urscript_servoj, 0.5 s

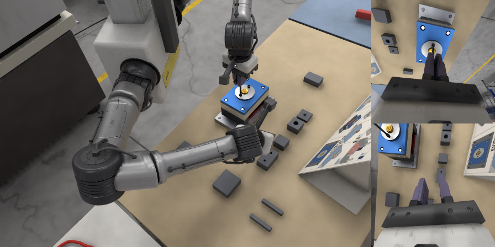R joints -21 114 18 119 143 -48 122, 430 -304 179, 16 63 -76, 97 -24 0, 26. L joints 133 -1 -110 106 130 -64 150, 351 -101 189, 0 0 -100, -88 48 0, 4. Torso joints 242. Base. Camera 459 -827 967, -25 55 -80, 96 22 -15
servoj([-0.3613, 1.9955, 0.3170, 2.0837, 2.4897, -0.8370, 2.1316]) # right
rq_move(184) # right
servoj([2.3209, -0.0137, -1.9265, 1.8514, 2.2771, -1.1103, 2.6179]) # left
rq_move(244) # left
set_torso([0.242])
set_base([0.000, 0.000, 0.0000])

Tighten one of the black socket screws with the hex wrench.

servoj([2.3235, -0.0083, -1.9246, 1.8521, 2.2766, -1.1150, 2.6154]) # left
rq_move(255) # left
set_base([0.000, 0.000, -0.0001])
